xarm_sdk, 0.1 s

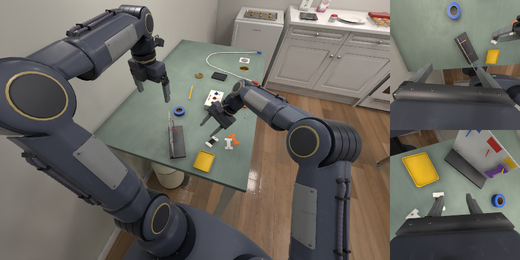R 459 205 75, -33 44 -84, 26 89 37, 54. L 377 394 254, 0 0 -100, 0 -100 0, 110. Camera 40 39 620, 55 30 -78, 48 -88 0
right.set_servo_cartesian([459.1, 204.9, 75.5, 156.4, -24.2, 174.0])
right.set_gripper_position(417)
left.set_servo_cartesian([377.4, 394.1, 254.1, 179.9, 0.1, 0.0])
left.set_gripper_position(850)

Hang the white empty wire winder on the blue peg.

right.set_servo_cartesian([459.8, 181.7, 76.6, 159.8, -17.2, 178.9])
left.set_servo_cartesian([377.3, 394.1, 254.1, 180.0, 0.1, 0.0])
